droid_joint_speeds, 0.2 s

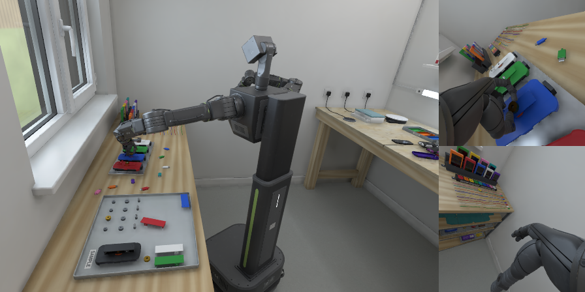R joints 101 72 -90 126 69 -75 56, 481 -266 1083, 0 -1 -100, 100 0 0, 81, tips 13 -11 103, 20 90 104, 5 89 105, -8 34 55, -18 33 50. L joints 64 73 -90 70 126 -39 -59, 510 478 845, -1 0 -100, -84 55 1, 3, tips 5 -28 90, 25 -50 92, 6 -37 60, -8 -35 54, -18 -33 49. Torso joints 739. Base. Camera -749 980 1525, 67 -62 -42, -65 -76 8

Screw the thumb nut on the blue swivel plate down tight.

[0.00, 0.01, 0.00, 0.01, 0.00, 0.00, 0.00, 0.01, 0.000, 0.000, 0.000, 0.000, 0.000, 0.000, 0.000, 0.000, 0.000, 0.000, 0.000, 0.000, 0.000, 0.000, 0.000, 0.00, 0.01, 0.00, 0.02, -0.01, 0.01, 0.01, 0.90, 0.012, 0.009, 0.000, -0.006, -0.011, 0.000, 0.000, 0.000, 0.000, 0.000, 0.000, 0.000, 0.000, 0.000, 0.000, 0.000, 0.000, 0.000, 0.00]
